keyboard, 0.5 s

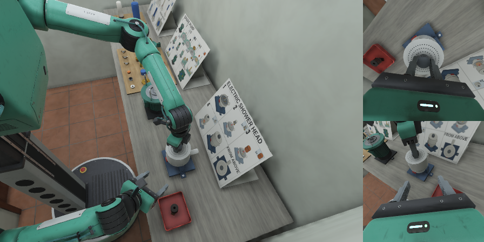R -74 719 257, 45 58 68, 83 0 -56, 76. L 8 772 430, -1 100 0, 49 1 87, 33. Base. Camera 915, 2 81 59, 100 -3 0

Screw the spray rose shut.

L> r6 z32
